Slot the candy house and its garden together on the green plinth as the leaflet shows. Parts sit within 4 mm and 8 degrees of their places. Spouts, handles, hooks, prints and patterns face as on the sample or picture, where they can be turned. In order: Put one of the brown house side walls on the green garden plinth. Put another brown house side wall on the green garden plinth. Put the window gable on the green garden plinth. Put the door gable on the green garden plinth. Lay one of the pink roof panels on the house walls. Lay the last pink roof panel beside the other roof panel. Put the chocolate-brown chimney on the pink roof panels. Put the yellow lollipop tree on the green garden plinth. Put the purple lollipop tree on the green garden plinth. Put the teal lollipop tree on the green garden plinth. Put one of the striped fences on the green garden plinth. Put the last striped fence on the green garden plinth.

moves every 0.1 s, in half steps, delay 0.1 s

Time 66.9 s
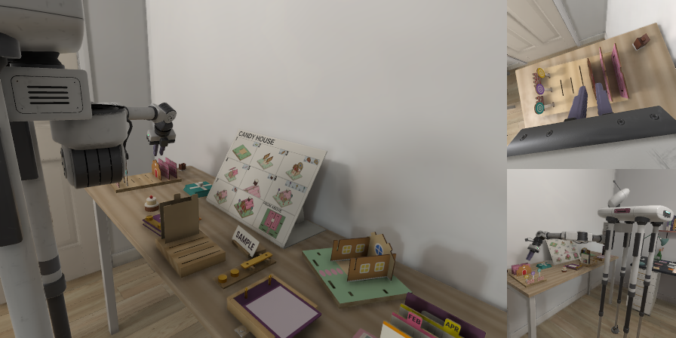C517 R391587583467585542580501560017e377532475

R492524512
R499510506
R501504503
R500500500
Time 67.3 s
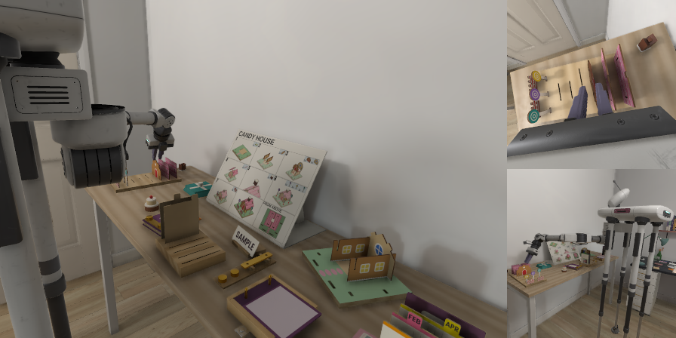C517 R390590584467584543580501560017e378534476

hold
R499502502
R493518510
R487536518
R486542520
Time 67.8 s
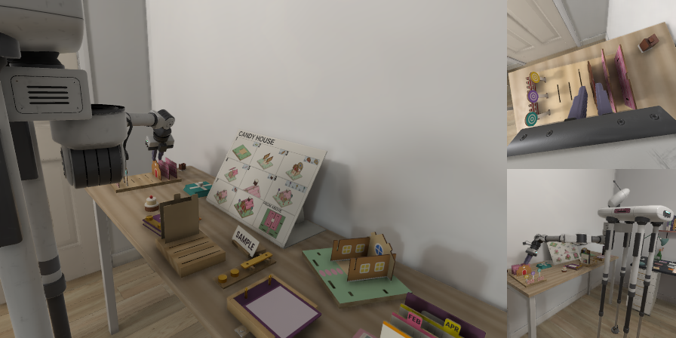C517 R388594586467584542580500560017e379537477

R489536519
R493522510
hold
R500500500
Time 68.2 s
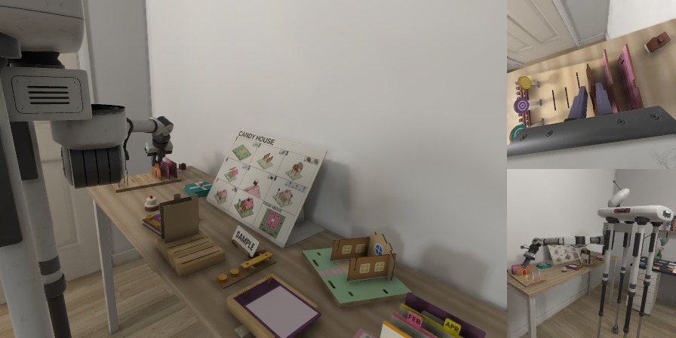C517 R386599589467584543580500560017e382540478

hold
R500500500500500500483
hold
hold
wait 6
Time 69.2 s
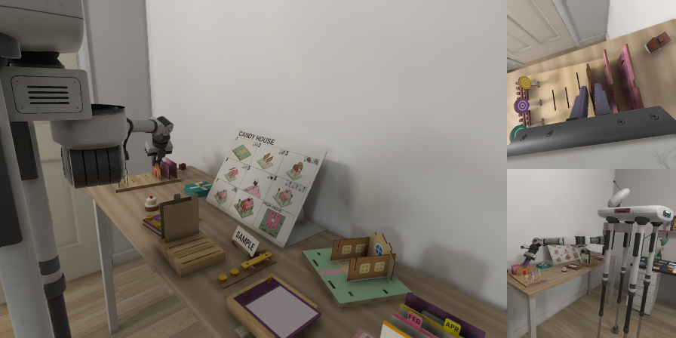C517 R386599589467584543580500560002e381540478

hold
hold
hold
R502478501
R503456499500498500500
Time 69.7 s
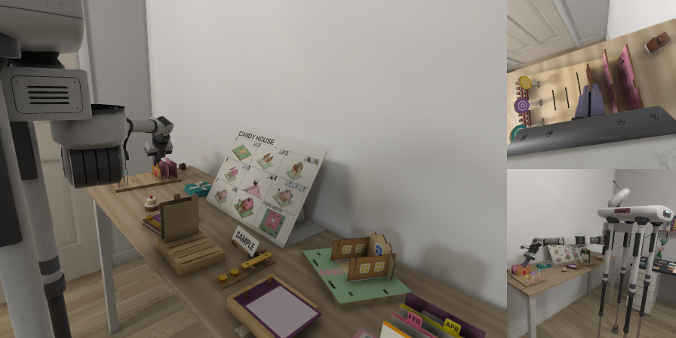C517 R386597589467584543580501560002e381539478

R511444487500486500500
R519446474500472500500
R537450456500466500500
R551454441500462500500
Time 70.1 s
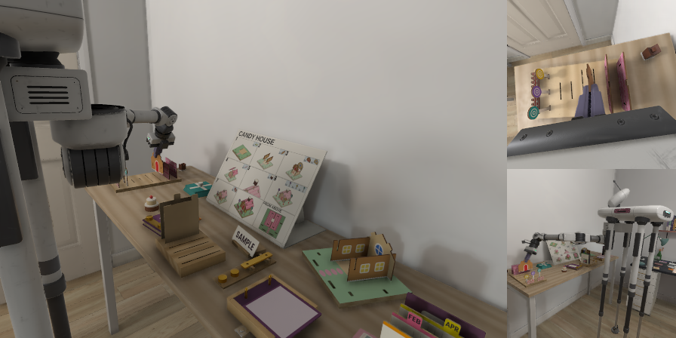C517 R391586583461584537569500573002e383532478

R558458431499462502500
R566462425499464502500e513474502
R568466424498464499500e514480503
R571468423498466499500e520480505
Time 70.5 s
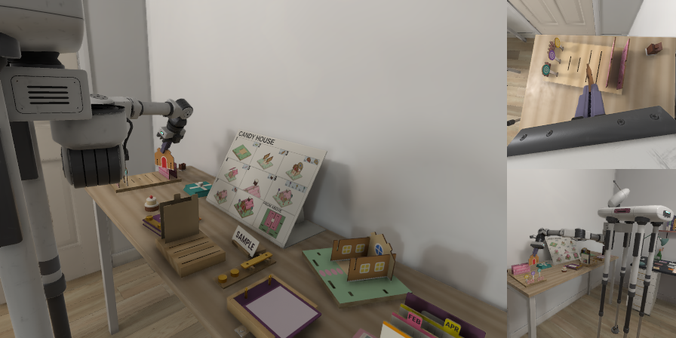C517 R405577568452584525546500589002e385525478

R572470422498466499500e525482508
R574472422500468500500e529472505
R574476422500468500500e534458503
R574478421497468501500e542450501
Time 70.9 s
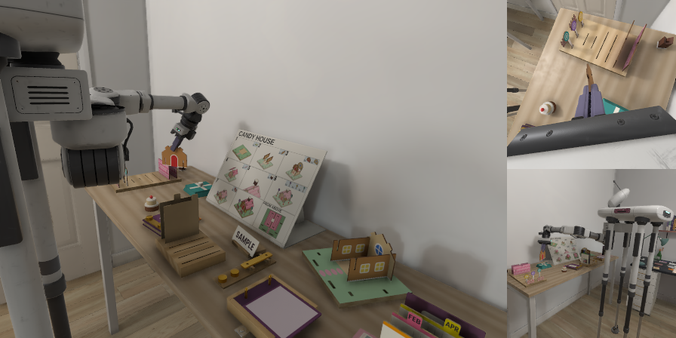C517 R421571552448584514524499597002e390519479

R574478421498468499500e541460502
R576478422498470499500e542464501
R576480422498470499500e545464500
R576482422500470500500
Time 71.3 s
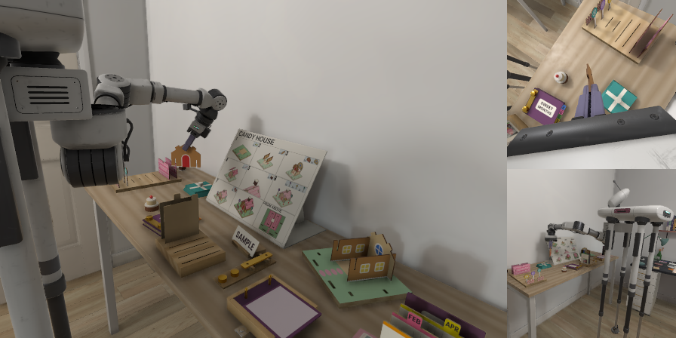C517 R437567535446584501502500600002e399510479

R577482420500470500500
R576484422498470499500
R578484422498470499500e545488504
R578484422500470500500e547478499
